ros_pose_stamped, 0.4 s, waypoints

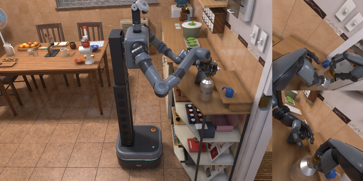R 557 -186 225, 0 0 -100, 76 65 0, 13, tips 16 34 122, 25 63 124, 6 63 124, -14 60 121. L 545 -105 209, 16 -95 -28, -96 -22 19, 24, tips 17 -18 123, 26 -73 124, 6 -44 74, -13 -40 66. Base. Camera 183 -1582 1036, -9 82 -56, 100 7 -6
right_pose: {position: {x: 0.5565, y: -0.1863, z: 0.2247}, orientation: {x: -0.416, y: -0.909, z: -0.002, w: 0.001}}
right_gripper: {position: 0.0128}
right_thumb: {thumb_x: 0.0161, thumb_y: 0.0339, thumb_z: 0.1221}
right_index: {index_x: 0.0250, index_y: 0.0629, index_z: 0.1240}
right_middle: {middle_x: 0.0056, middle_y: 0.0633, middle_z: 0.1241}
right_ring: {ring_x: -0.0137, ring_y: 0.0600, ring_z: 0.1208}
left_pose: {position: {x: 0.5449, y: -0.1050, z: 0.2088}, orientation: {x: 0.660, y: -0.455, z: 0.416, w: 0.430}}
left_gripper: {position: 0.0241}
left_thumb: {thumb_x: 0.0174, thumb_y: -0.0180, thumb_z: 0.1233}
left_index: {index_x: 0.0259, index_y: -0.0733, index_z: 0.1245}
left_middle: {middle_x: 0.0056, middle_y: -0.0440, middle_z: 0.0740}
left_ring: {ring_x: -0.0131, ring_y: -0.0403, ring_z: 0.0659}
base: {forward: 0.0000, left: 0.0000, turn_left: 0.000}

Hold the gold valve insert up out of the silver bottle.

right_pose: {position: {x: 0.5565, y: -0.1863, z: 0.2249}, orientation: {x: -0.416, y: -0.909, z: -0.002, w: 0.001}}
right_gripper: {position: 0.0000}
right_thumb: {thumb_x: 0.0212, thumb_y: 0.0647, thumb_z: 0.1077}
right_index: {index_x: 0.0230, index_y: 0.0424, index_z: 0.1160}
right_middle: {middle_x: 0.0056, middle_y: 0.0509, middle_z: 0.1191}
right_ring: {ring_x: -0.0137, ring_y: 0.0586, ring_z: 0.1208}
left_gripper: {position: 0.0300}
left_thumb: {thumb_x: 0.0170, thumb_y: -0.0144, thumb_z: 0.1235}
left_index: {index_x: 0.0267, index_y: -0.0782, index_z: 0.1250}
left_middle: {middle_x: 0.0056, middle_y: -0.0435, middle_z: 0.0752}
left_ring: {ring_x: -0.0131, ring_y: -0.0398, ring_z: 0.0671}
base: {forward: 0.0001, left: 0.0000, turn_left: 0.000}
